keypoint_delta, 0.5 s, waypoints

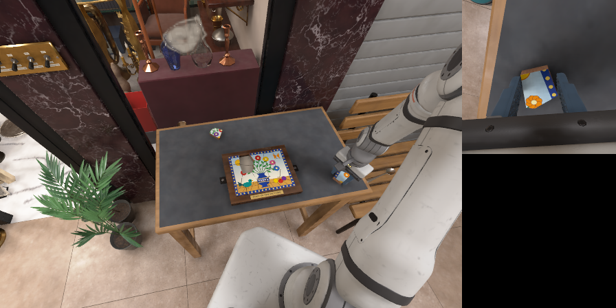R 413 716 372, 0 100 1, -55 0 83, 44. Base. Head 26 57. Camera 739, 0 84 55, 100 0 0

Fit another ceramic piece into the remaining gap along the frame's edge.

R500478500495499507505499493 B500500500 E499500
